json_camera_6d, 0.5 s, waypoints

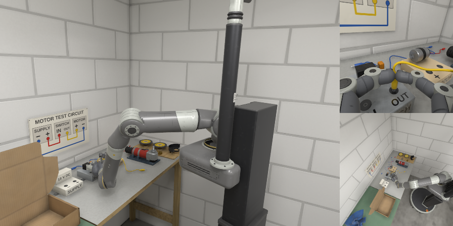R -445 309 1384, -45 -12 88, 89 -7 45, 0, tips 0 -15 159, 30 114 165, 0 8 160, -30 114 165. Base. Camera 1561, 3 -98 -22
{"arm": {"position": [-0.445, 0.309, 1.384], "rotation": [-0.011, -0.990, -0.142, 0.891, -0.074, 0.447], "gripper": 0.000, "thumb": [0.000, -0.015, 0.159], "index": [0.030, 0.114, 0.165], "middle": [0.000, 0.008, 0.160], "ring": [-0.030, 0.114, 0.165]}, "base": [0.000, 0.000, 0.000]}

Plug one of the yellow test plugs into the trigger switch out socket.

{"arm": {"position": [-0.446, 0.324, 1.388], "rotation": [-0.016, -0.990, -0.143, 0.892, -0.079, 0.446], "gripper": 0.000, "thumb": [0.000, -0.009, 0.155], "index": [0.030, 0.116, 0.164], "middle": [0.000, 0.002, 0.157], "ring": [-0.030, 0.116, 0.164]}, "base": [0.000, 0.000, 0.000]}
